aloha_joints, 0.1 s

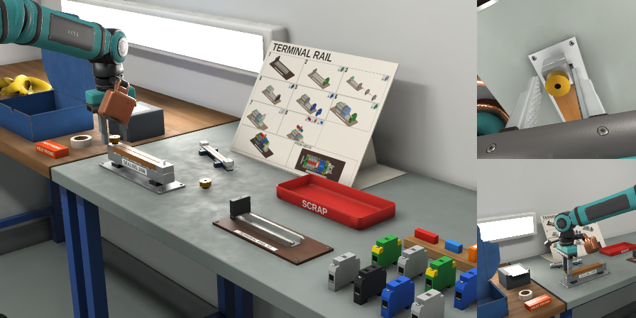R joints 3 1 108 0 71 129, 651 -32 73, 0 0 -100, 74 -67 0, 36. Camera -1008 -910 635, 90 30 -32, 31 -95 -3
[0.055, 0.016, 1.885, 0.002, 1.234, 2.256, 0.33]

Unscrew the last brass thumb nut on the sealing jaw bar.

[0.055, 0.018, 1.884, 0.002, 1.235, 2.273, 0.00]
